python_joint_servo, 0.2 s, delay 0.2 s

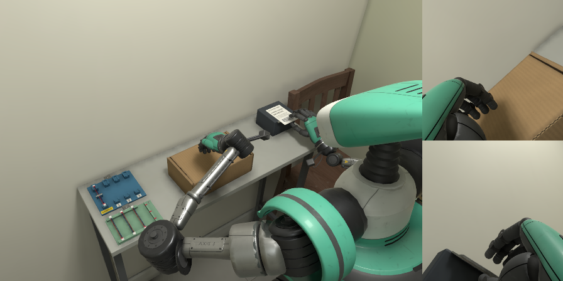R joints 0 53 -21 104 -101 -45 145, 557 -320 901, 97 1 -26, 26 0 97, 22, tips 15 28 124, 21 65 126, 4 65 125, -13 66 122, -28 68 109. L joints 66 45 -62 126 30 -85 62, 507 83 946, 20 -1 -98, -97 12 -20, 52, tips 15 -15 124, 21 -80 125, 4 -83 126, -13 -81 122, -27 -84 110. Torso joints 226. Base. Camera -170 584 1731, 62 -44 -65, -56 -83 2
right.servo_j([-0.003, 0.931, -0.370, 1.822, -1.770, -0.780, 2.533])
right.gripper.move(0.022)
right.move_thumb(0.015, 0.028, 0.124)
right.move_index(0.021, 0.065, 0.126)
right.move_middle(0.004, 0.065, 0.125)
right.move_ring(-0.013, 0.066, 0.122)
right.move_little(-0.028, 0.068, 0.109)
left.servo_j([1.150, 0.780, -1.076, 2.198, 0.522, -1.478, 1.079])
left.gripper.move(0.052)
left.move_thumb(0.015, -0.015, 0.124)
left.move_index(0.021, -0.080, 0.125)
left.move_middle(0.004, -0.083, 0.126)
left.move_ring(-0.013, -0.081, 0.122)
left.move_little(-0.027, -0.084, 0.110)
torso.move(0.226)
base.move(0.000, 0.000, 0.000)

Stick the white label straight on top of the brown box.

right.servo_j([0.026, 0.918, -0.380, 1.803, -1.773, -0.765, 2.534])
right.gripper.move(0.007)
right.move_thumb(0.015, 0.036, 0.125)
right.move_index(0.021, 0.054, 0.125)
right.move_middle(0.004, 0.057, 0.125)
right.move_ring(-0.013, 0.056, 0.122)
right.move_little(-0.028, 0.060, 0.109)
left.servo_j([1.213, 0.843, -1.029, 2.083, 0.772, -1.325, 0.833])
left.gripper.move(0.038)
left.move_thumb(0.015, -0.020, 0.124)
left.move_index(0.021, -0.073, 0.125)
left.move_middle(0.004, -0.073, 0.126)
left.move_ring(-0.013, -0.073, 0.122)
left.move_little(-0.027, -0.075, 0.109)
